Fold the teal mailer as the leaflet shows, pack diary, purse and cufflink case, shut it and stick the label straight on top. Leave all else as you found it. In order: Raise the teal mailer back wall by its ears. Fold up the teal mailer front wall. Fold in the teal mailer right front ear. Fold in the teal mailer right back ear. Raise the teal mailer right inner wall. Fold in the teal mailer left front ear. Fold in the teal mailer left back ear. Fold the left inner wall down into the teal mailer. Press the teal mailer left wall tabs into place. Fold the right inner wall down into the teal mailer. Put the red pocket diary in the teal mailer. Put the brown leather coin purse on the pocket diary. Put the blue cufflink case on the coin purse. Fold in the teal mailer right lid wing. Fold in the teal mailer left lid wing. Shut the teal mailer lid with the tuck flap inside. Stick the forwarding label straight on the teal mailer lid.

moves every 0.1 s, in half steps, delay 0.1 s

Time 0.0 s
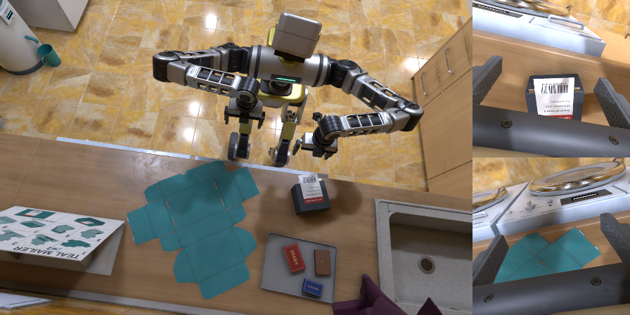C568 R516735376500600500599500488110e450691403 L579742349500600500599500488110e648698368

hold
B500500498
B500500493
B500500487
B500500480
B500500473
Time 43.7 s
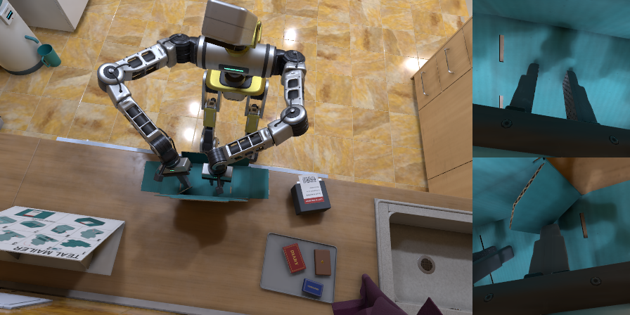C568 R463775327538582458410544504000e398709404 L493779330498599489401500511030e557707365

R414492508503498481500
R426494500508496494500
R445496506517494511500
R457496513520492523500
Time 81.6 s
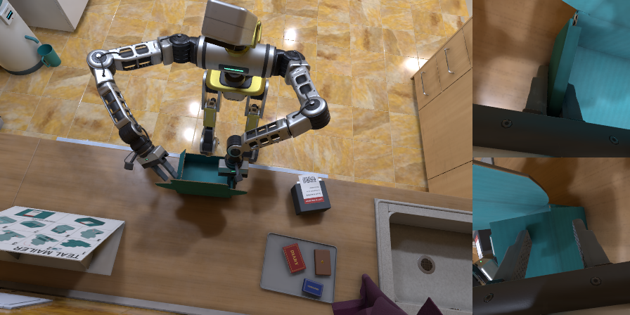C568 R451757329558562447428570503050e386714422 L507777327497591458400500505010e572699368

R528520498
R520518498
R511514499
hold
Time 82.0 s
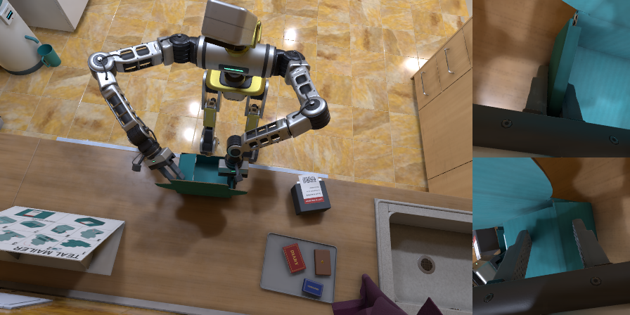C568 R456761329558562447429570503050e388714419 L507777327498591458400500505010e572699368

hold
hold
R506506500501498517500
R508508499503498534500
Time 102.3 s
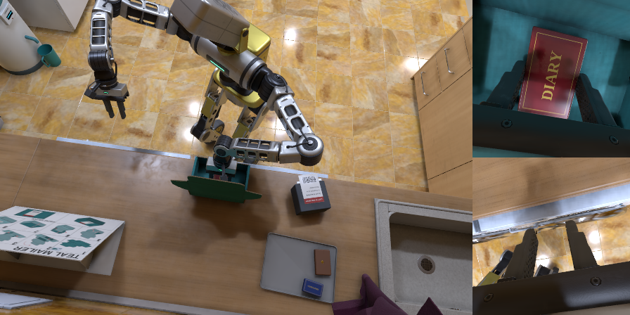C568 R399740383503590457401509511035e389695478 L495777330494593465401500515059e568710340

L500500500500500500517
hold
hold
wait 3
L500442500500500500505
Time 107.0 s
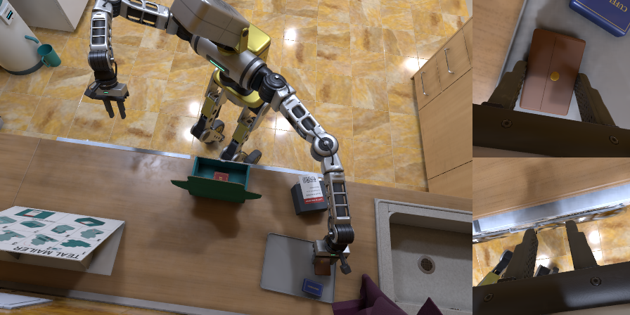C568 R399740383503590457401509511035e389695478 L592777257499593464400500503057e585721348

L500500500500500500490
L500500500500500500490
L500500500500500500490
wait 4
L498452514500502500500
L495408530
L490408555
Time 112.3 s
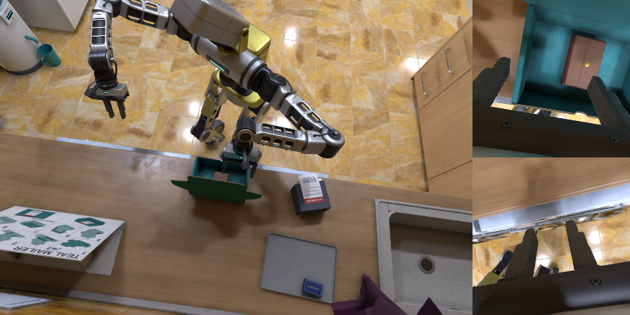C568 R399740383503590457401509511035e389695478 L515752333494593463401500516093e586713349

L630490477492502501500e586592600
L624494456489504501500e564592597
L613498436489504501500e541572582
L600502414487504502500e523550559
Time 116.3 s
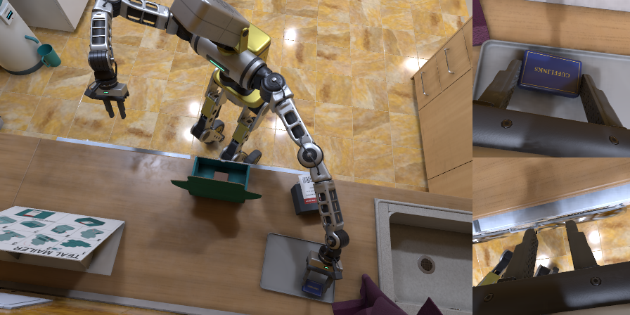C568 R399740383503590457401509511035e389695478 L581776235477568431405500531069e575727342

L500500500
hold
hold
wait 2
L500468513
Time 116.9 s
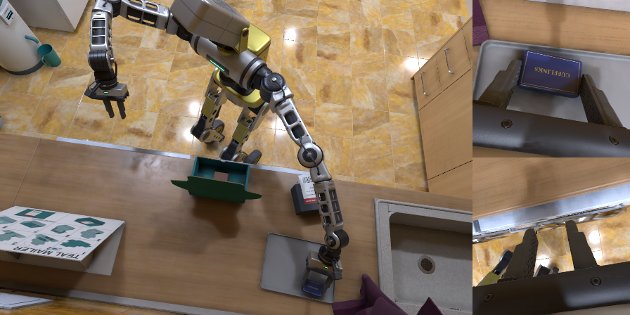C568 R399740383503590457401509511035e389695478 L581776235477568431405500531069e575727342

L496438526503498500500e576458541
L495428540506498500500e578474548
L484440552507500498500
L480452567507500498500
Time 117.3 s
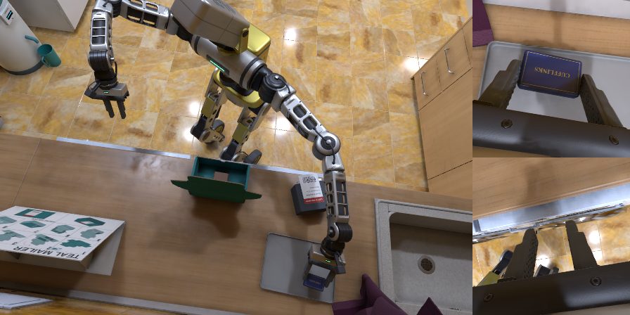C568 R399739383503590457401509511035e389695478 L580764241478570432405500530069e587722349

L474462583507498498500
L468464599507496498500
L465468609510496498500
L466476613513496498500
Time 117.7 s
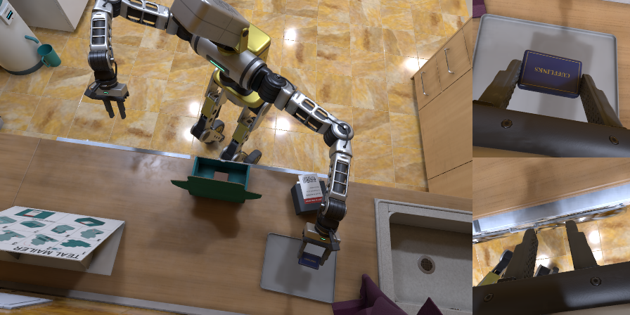C568 R399740383503590457401509511035e389695478 L574755261481573435404500528069e602726363

L464482614514498496500
L461486614514498496500e524522546
L457488616513496498500e516522537
L455490614514496499500e514516533
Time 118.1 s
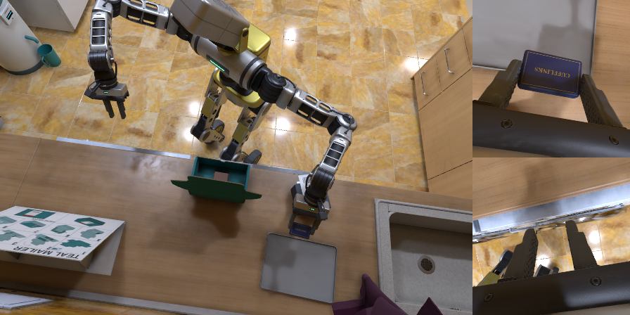C568 R399740383503590457401509511035e389695478 L566751285485579440403500525069e609731375

L449492612515496497500e507508519
L443494609515496497500
L436494603514496496500
L425496597513496498500
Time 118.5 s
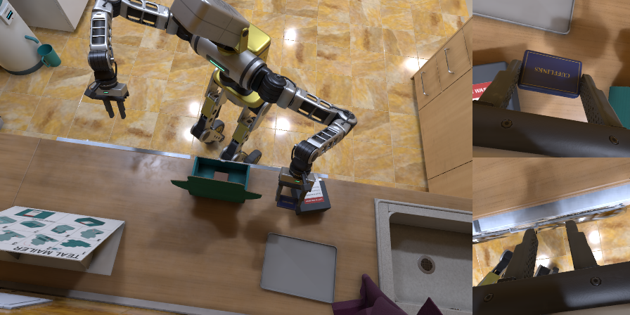C568 R399740383503590457401509511035e389695478 L555748309488584446402499521069e611734381

L413498581510494498500
L400500565507492498500
L390504548504492498500
L385506530502492501500
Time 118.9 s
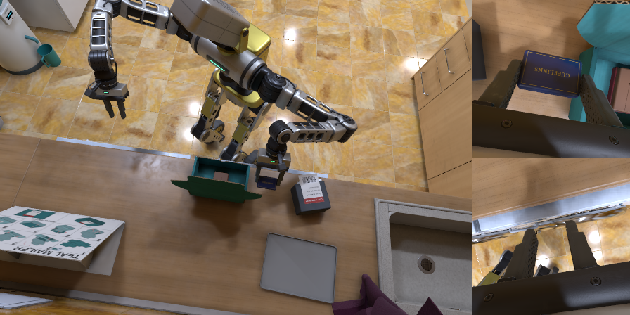C568 R399740383503590457401509511035e389695478 L536748325493586450401500515069e607728371

L382512518496494502500
L382518509487496502500e395448410
L387530506479496503500
L395544505475498502500
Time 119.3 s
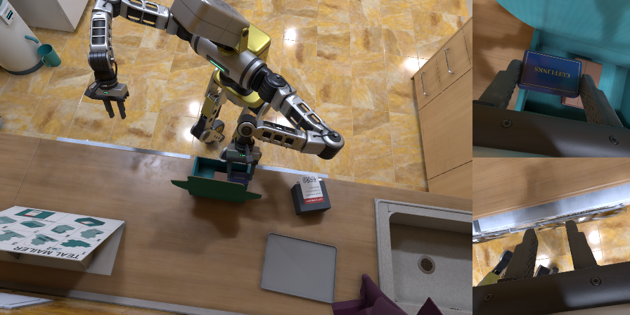C568 R399740382503590457401509511035e389695478 L511751328494582444401500510069e587717350

L417558508479500503500
L449558507483500504500
L478548505490500502500
L495534503
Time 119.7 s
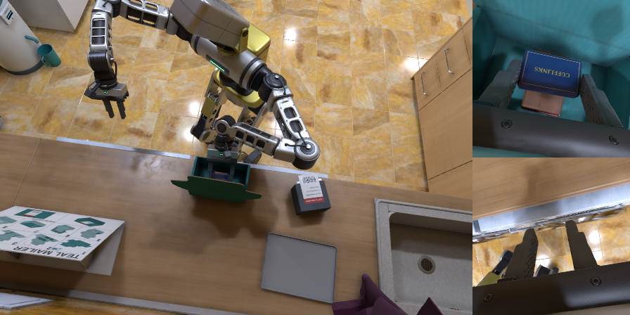C568 R399740383503590457401509511035e389695478 L495762330493573432400500510069e566715339

L500526500
L503524500500500500500
L501518498
hold
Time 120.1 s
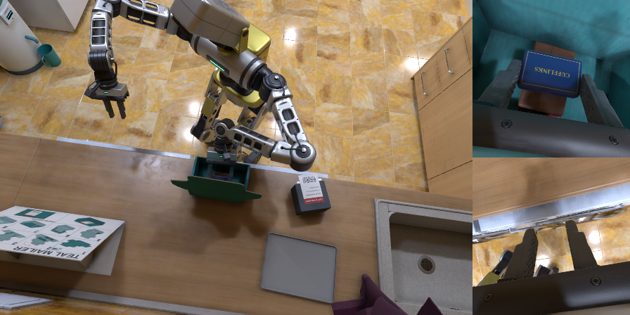C568 R399740383503590457401509511035e389695478 L495768330493573432400500510069e564717338

hold
hold
L500500500500500500517
hold
hold
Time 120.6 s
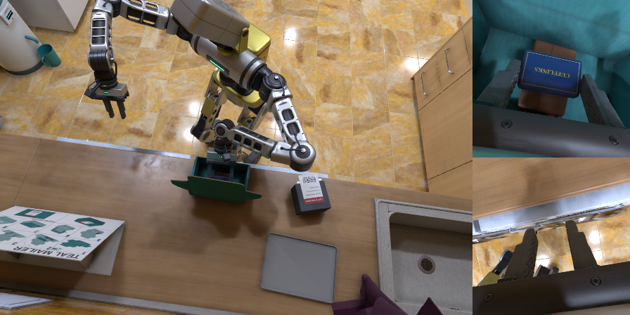C568 R399740383503590457401509511035e389695478 L495768330493573432400500510085e564718338

hold
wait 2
L503458500504510498500
L503420500510522498500e551468520
L495416503515532497500e554468523
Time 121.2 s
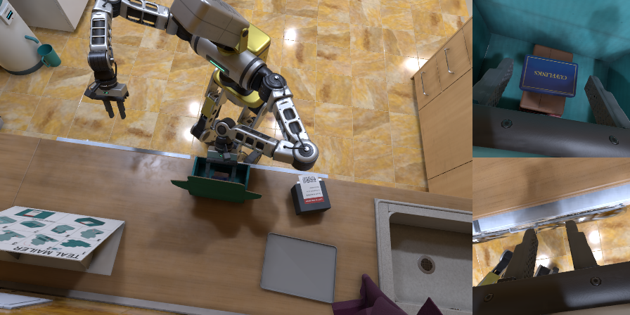C568 R399740382503590457401509511035e389695478 L495762330491574434401501515086e566717339

L481432510520542498500e544480522
L470444514523548498500e533484517
L466448518524552497500e515488510
L462446520525554495500
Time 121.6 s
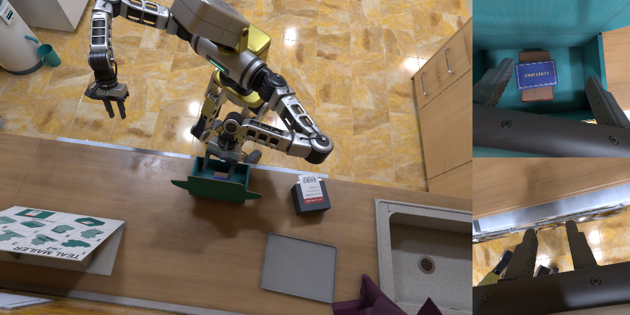C568 R399740383503590457401509511035e389695478 L491748333473583451411498545086e575711343

L459448523525554495500
L457446526524554497500
L457448526524552497500
L463456521518542497500
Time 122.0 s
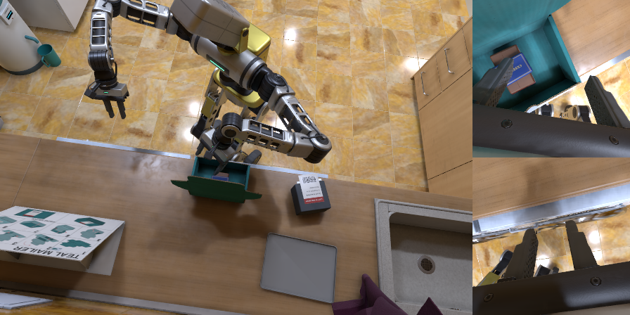C568 R399740383503590457401509511035e389695478 L482736338462591481435489575086e573708342

L473468516513530498500
L487484510508516499500
L497496503503506500500
hold
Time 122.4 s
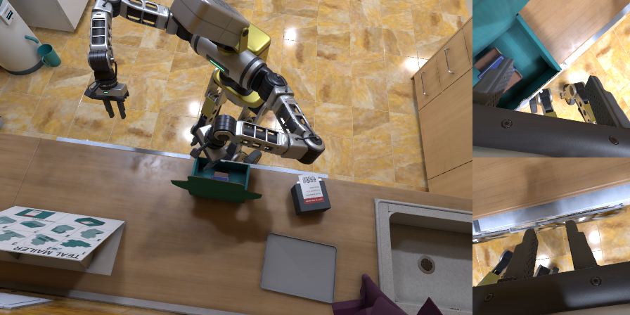C568 R399740383503590457401509511035e389695478 L477730341462592496451483585086e566705341

hold
B500500501
B499500507
B497500519
B495500534
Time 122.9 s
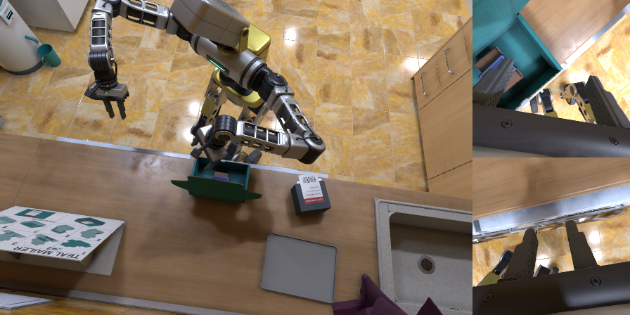C568 R399740382503590457401509511035e389695477 L479730341462592496450483585086e567706341

B493500547
R503500497 B492499558
L503500500 B491499566
B490499571
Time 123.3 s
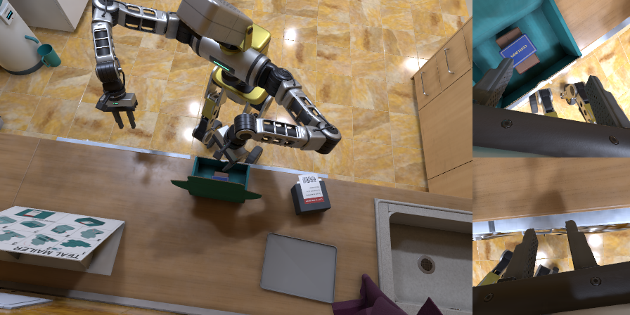C568 R412740370509590458400509497035e389695463 L496730340463592491439483578086e583706352

B489500573
B489500573
B490499570
R500500500 B491499564
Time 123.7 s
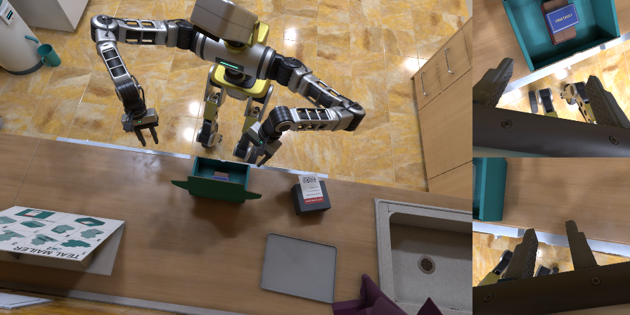C568 R435740355518590461403509476035e393695440 L524730343465592483424483563086e607706374

B493499554
B494500543
L498500499 B496500530
R497500500 B498500516
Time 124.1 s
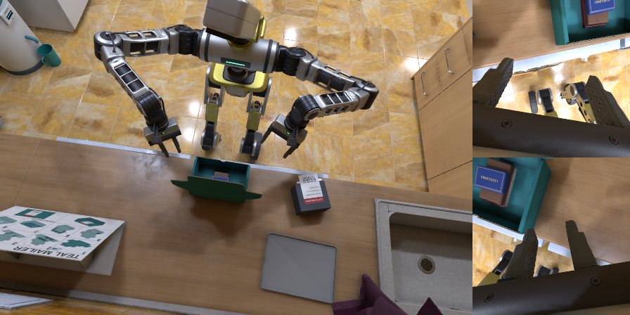C568 R455740346524590464409509460035e399695424 L544730350469592477414483549086e621706395

R496500502 L496500499
hold
hold
hold
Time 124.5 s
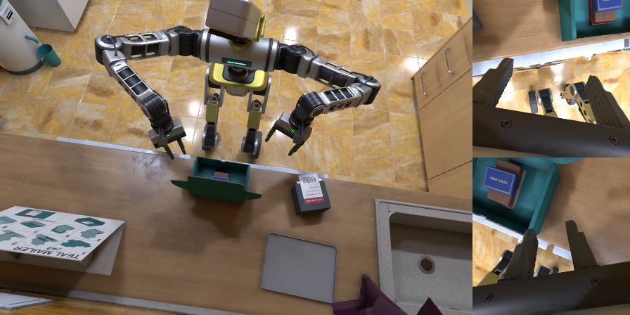C568 R458740345525590465410509458035e400695421 L547730352470592476413483547086e622706398

R489486482497480500540 L486482467491524511500
R479472463494462498500 L471466433480546520500
R475468455494456498500 L464460419476554525500
R477470456494454498500 L464460422475554526500
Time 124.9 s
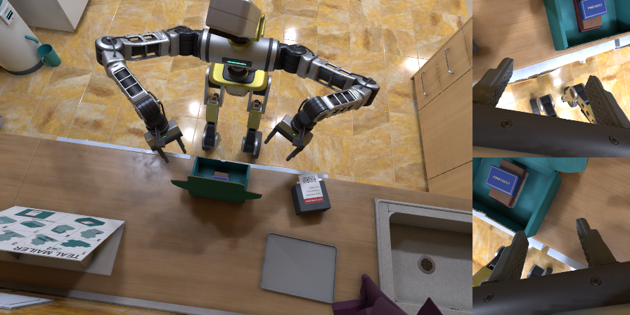C568 R456737342530589467417508445074e400697420 L544727345459588476424481562086e621707396

R483470459493454496500 L466462426475556526500
R485474459493454496500 L466466429474556525500
R488478458493454499500 L463470432474554525500
R495480459493456499500 L462472436475552523500
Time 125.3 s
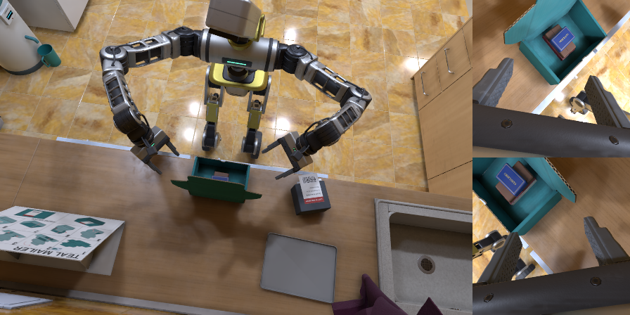C568 R451730333543587476440507420075e405699412 L536719329435574484459483590086e613710387

R504486461494462498500 L464480443479546522500
R507494464494468498500 L466488447483538517500
R510496467496470499500 L468492451484532515500
R518512473496474499500 L453504465486530514500
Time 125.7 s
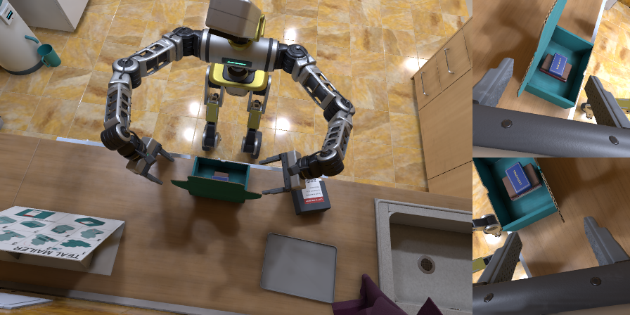C568 R452727324550586486466504406075e418701401 L528714316421561500495494600086e596711377

R530536481496482499500 L439522479487526512500
R530550489497490500500 L437532491491518508500
R529548493 L448530500
R525538495 L463524503
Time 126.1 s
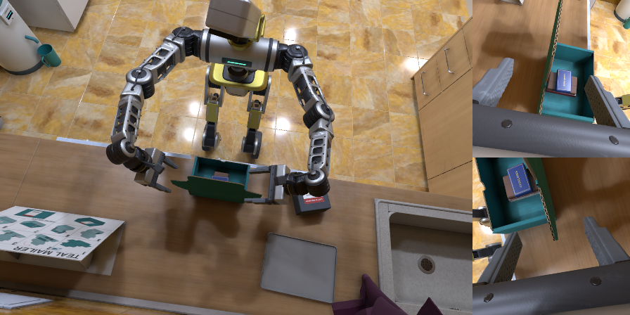C568 R457733320552585491481502402075e427704395 L516718311417554511514503599086e578711372

R518528497 L473520504
R510516498 L483512501
hold
R500502500
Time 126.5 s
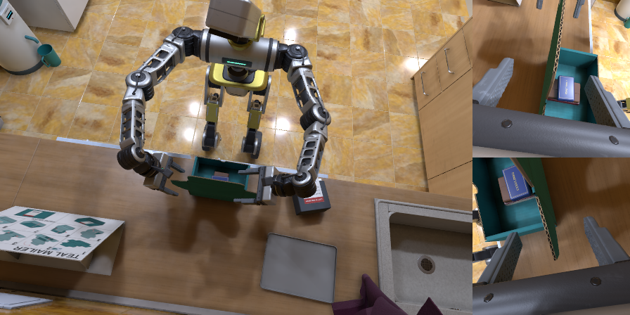C568 R461740319552585491481502402075e426707395 L510722312417554510515503599086e578714371

hold
hold
hold
R500500500500500500460 L500500500500500500460
R500500500500500500460 L500500500500500500460
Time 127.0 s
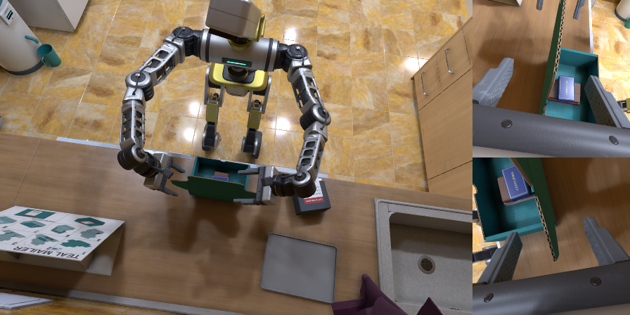C568 R461740319552585491481502402073e426707395 L510722312417554510514503599084e578714371

R500500500500500500460 L500500500500500500460
R500500500500500500466 L500500500500500500460
L500500500500500500471
hold
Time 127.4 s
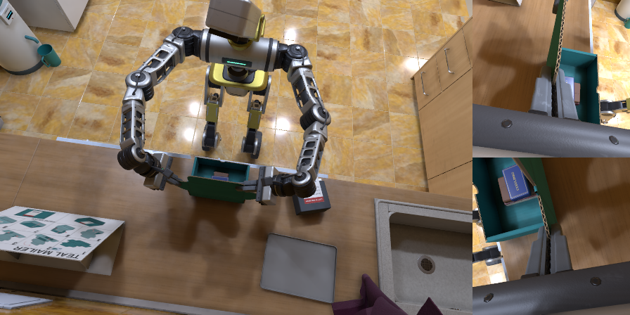C568 R461740319552585491481502402003e426707395 L510722312417554510514503599003e578714371

hold
hold
L500500506479500503500
L501502511458502506500
L503504515445502509500
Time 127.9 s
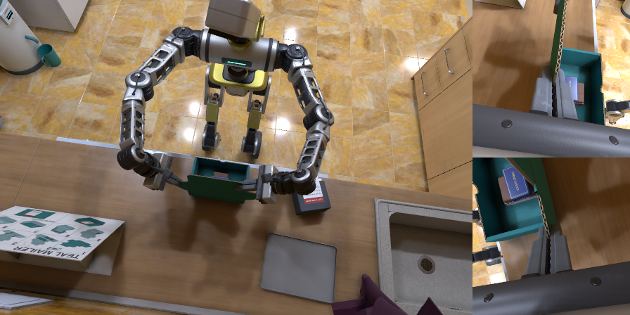C568 R461740319552585491481501402002e426707395 L510722312416554504514514598002e581715372

L503504515440502509500e585534530
L501506514434502509500
L501508514433502511500
L501510511433504511500
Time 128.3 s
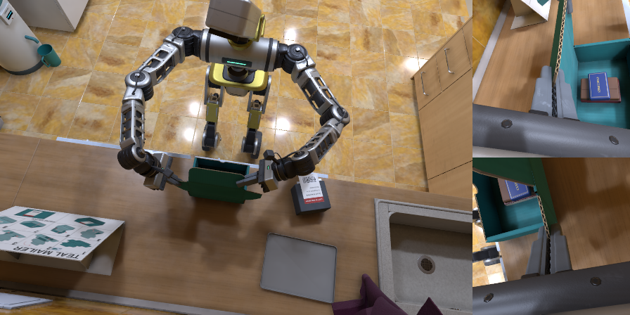C568 R461740319552585490481501402002e425707395 L510723315413545481511556582002e599723377

L501512511434504509500
L501512508434502509500
L501514508434502509500
L500514506434504509500
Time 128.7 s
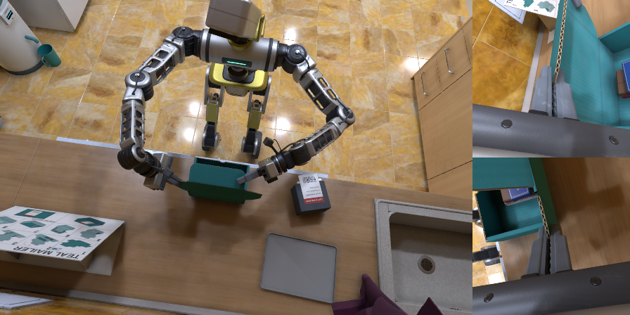C568 R461740319552585490481501402002e425707395 L511725317410525463506589544002e609732384

L499514504434504509500
L497514503434504509500
L497514503434502509500
L496512502440502509500
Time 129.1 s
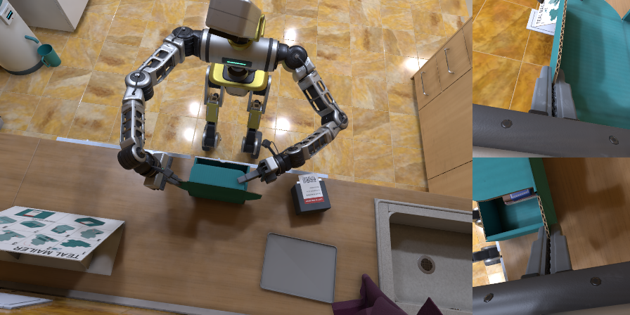C568 R461740319552585491481501402003e425707395 L511728318409498458500600496002e610748389

L497510500452502507500
L497506500469502505500
L499502502485502503500
L499500502
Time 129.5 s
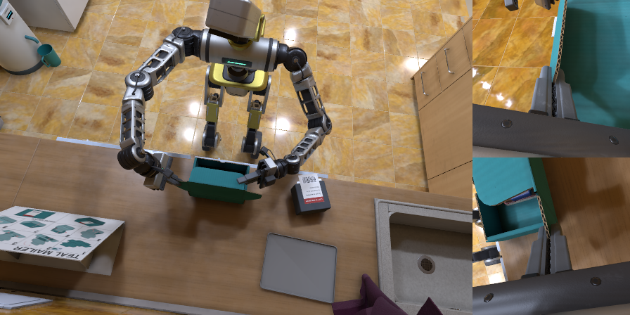C568 R461740319552585491481501402003e425707395 L511730318410482461495594467002e601765393

L499500502
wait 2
L499496502513502498500
L497492503539502494500
L499488504559502492500
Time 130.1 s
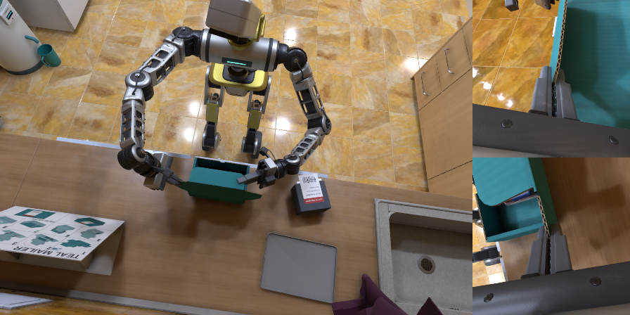C568 R461740319552585491481501402003e425707395 L511730318410484461496595470002e601764393

L500486503567502492500e538404474
L500486500569502490500e516416475
L498486499569502490500e499428473
L498488499556502493500
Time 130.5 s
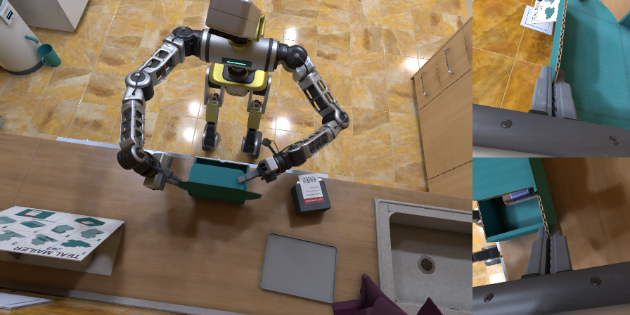C568 R461740319552585491481501402002e426707395 L511727318409510459503598517002e610743388

L499494502529502496500
L499498502
L499500502
hold
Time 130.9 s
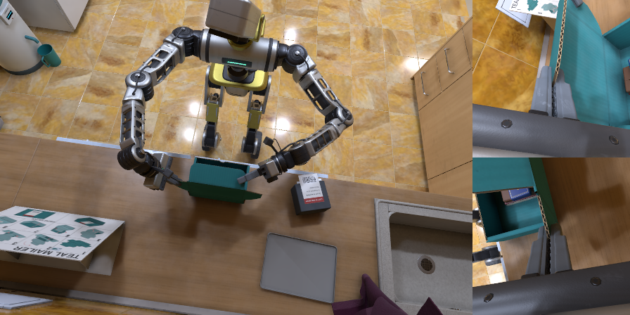C568 R461740319552585491481501402002e426707395 L511725317410523463506591542002e609736385

L499500502500502500540
L499500502500502500540
L500500500499500502540
L500500500499500502533
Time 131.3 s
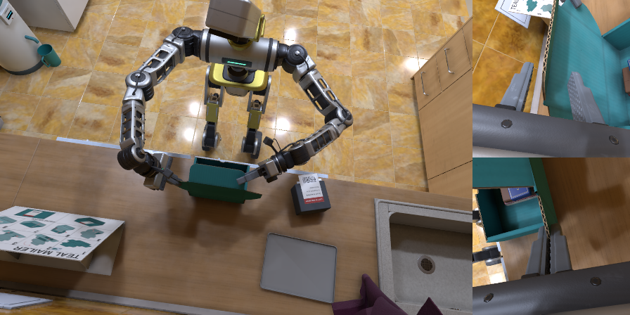C568 R461740319552585491481501402002e426707395 L511725318410523464507591542042e609736385

hold
hold
L515494505506500500500
L543484518515500497500
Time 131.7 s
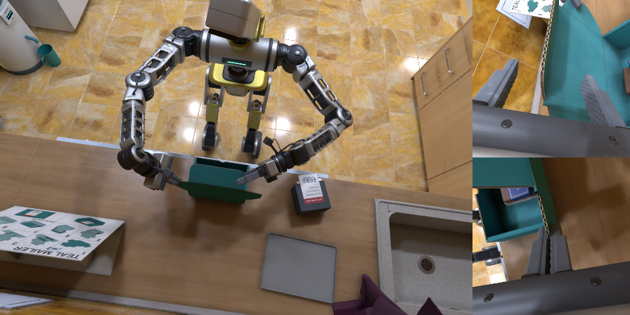C568 R461740319552585491481501402002e426707395 L511725318410523464506591542075e609737385

L560476522525498495500
L559480511533494489500
L548492496541490483500
L536502486549486476500
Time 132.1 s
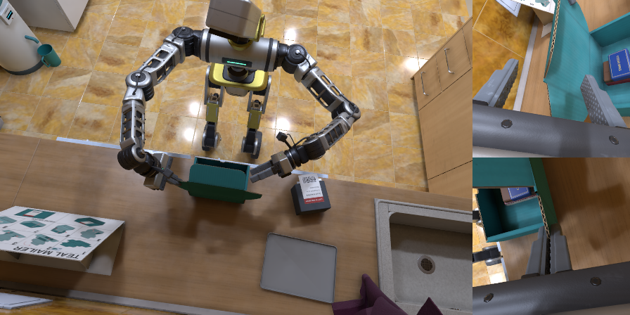C568 R461740319552585491481501402002e426707395 L523721321413536467510579560075e615732388

L528508479553484474500
L526510475555482473500
L528512474554480470500
L525512474553482472500
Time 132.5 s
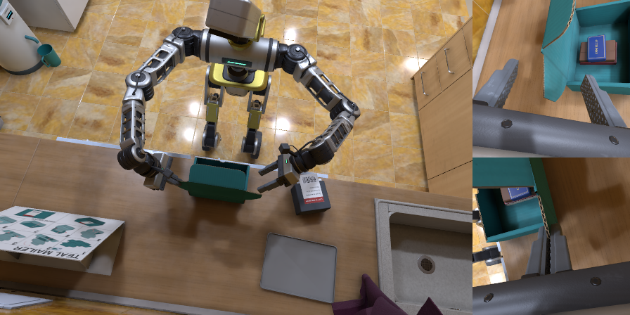C568 R461740319552585491481501402002e426707395 L529723316426563477513547587075e609721383

L521514476552482473500
L517514480549482473500
L510518485544486477500
L491534489530498483500
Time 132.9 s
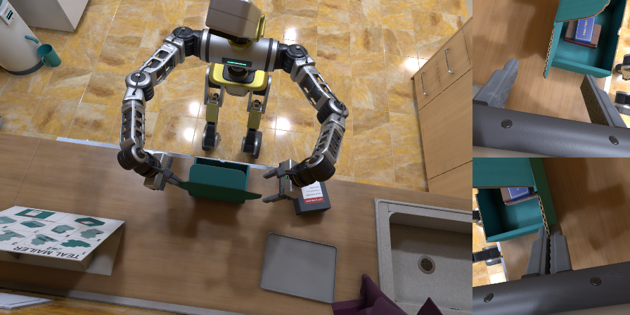C568 R461740319552585491481502402002e426707395 L533726311442582496506509599075e592710375

L475550492513508490500
L470554495504508495500
L473546501
L479536503
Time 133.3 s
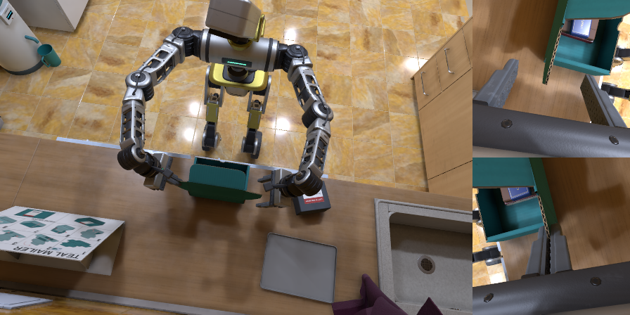C568 R461740319552585491481502402002e426707395 L528736310448585507510498600075e578710372

L486524501499500502500
L492512501
hold
hold
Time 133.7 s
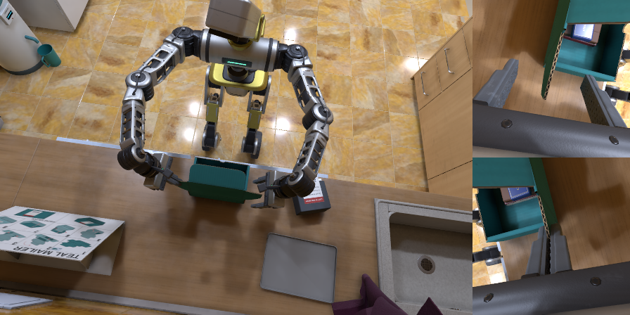C568 R461740319552585491481502402002e426707395 L526740311447585507510498600075e579713372

hold
L500500500500500500460
L500500500500500500460
L500500500500500500460
L500500500500500500464
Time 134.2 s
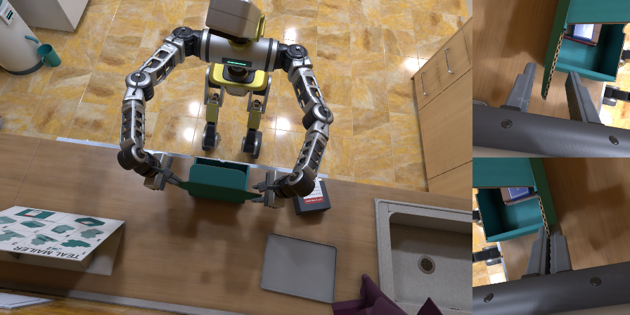C568 R461740319552585491481502402002e426707395 L526740311447585507510498600033e580713372

hold
L500500500
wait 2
R501500508500522500500 L499500504501480498500
R503500515500542500500e428484541 L499500510501460498500
